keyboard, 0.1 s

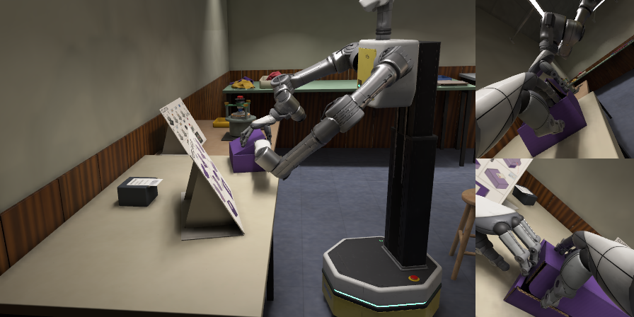R 69 499 1935, -18 98 -1, -98 -18 -7, 102, tips 9 -6 134, 25 111 135, 6 112 134, -11 109 131. L 95 533 1864, -6 68 73, 5 74 -68, 40, tips 14 -23 134, 25 -79 135, 6 -79 135, -11 -79 131. Base. Camera 1385, -1 28 96, 100 3 0

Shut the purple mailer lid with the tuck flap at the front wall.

R> f1 w1 l1 x15 thumb 0 -1 0 index 1 -2 0 middle 0 -1 0 L> x15
